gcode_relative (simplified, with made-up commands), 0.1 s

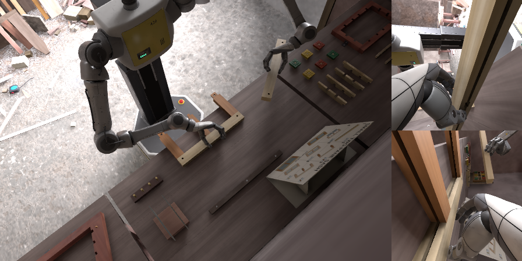R 561 8 33, 77 0 -64, 9 99 11, 60, tips 12 13 134, 25 88 135, 7 89 135, -11 89 131. L 498 461 151, 41 -65 -64, 84 54 0, 41, tips 14 -22 134, 25 -79 136, 6 -80 135, -11 -73 131. Base. Camera 1054 -383 1388, -40 23 -89, 63 77 -8

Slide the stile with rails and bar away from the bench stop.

T1 G91 G1 X-4.3 Y-0.1 Z2.0 A0.0 B0.0 C0.0 S60.2
T2 G91 G1 X0.0 Y0.0 Z0.0 A0.0 B0.0 C0.0 S26.0
